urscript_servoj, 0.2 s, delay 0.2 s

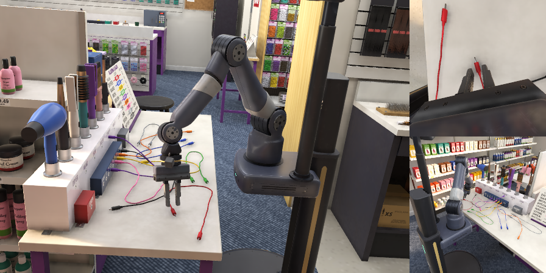R joints -38 46 87 28 43 -90, 405 360 37, -10 32 -94, 95 31 0, 22. Torso joints 523. Base. Camera 350 1421 661, -3 -94 -35, -100 0 7
servoj([-0.6623, 0.8107, 1.5190, 0.4881, 0.7496, -1.5784])
rq_move(205)
set_torso([0.523])
set_base([0.000, 0.000, 0.0000])

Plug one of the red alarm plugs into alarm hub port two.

servoj([-0.6690, 0.8621, 1.5146, 0.5120, 0.7101, -1.6127])
set_base([0.000, 0.000, 0.0001])
